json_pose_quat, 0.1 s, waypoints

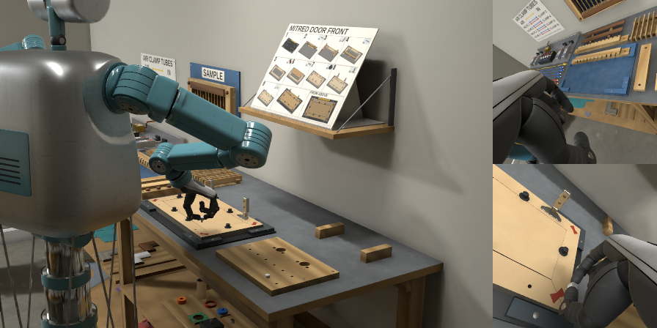R 310 -227 46, 0 -1 -100, 73 -69 0, 1, tips 18 34 106, 19 56 108, 7 44 63. L 382 382 316, 0 0 -100, -94 -35 0, 21, tips 16 -22 106, 17 -72 108, 7 -44 74. Base. Camera -1090 -1182 656, 84 49 -25, 50 -87 0
{"right": {"position": [0.310, -0.227, 0.046], "rotation": [0.003, 0.918, 0.395, -0.003], "gripper": 0.001, "thumb": [0.018, 0.034, 0.106], "index": [0.019, 0.056, 0.108], "middle": [0.007, 0.044, 0.063]}, "left": {"position": [0.382, 0.382, 0.316], "rotation": [0.001, -0.820, 0.572, 0.001], "gripper": 0.021, "thumb": [0.016, -0.022, 0.106], "index": [0.017, -0.072, 0.108], "middle": [0.007, -0.044, 0.074]}, "base": [0.000, 0.000, 0.000]}

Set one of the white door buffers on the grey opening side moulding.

{"right": {"position": [0.328, -0.193, 0.021], "rotation": [0.004, 0.906, 0.423, -0.003], "gripper": 0.000, "thumb": [0.019, 0.039, 0.104], "index": [0.020, 0.051, 0.105], "middle": [0.007, 0.045, 0.063]}, "left": {"rotation": [0.000, -0.823, 0.569, 0.001], "thumb": [0.017, -0.021, 0.107], "index": [0.016, -0.072, 0.108], "middle": [0.007, -0.044, 0.073]}}
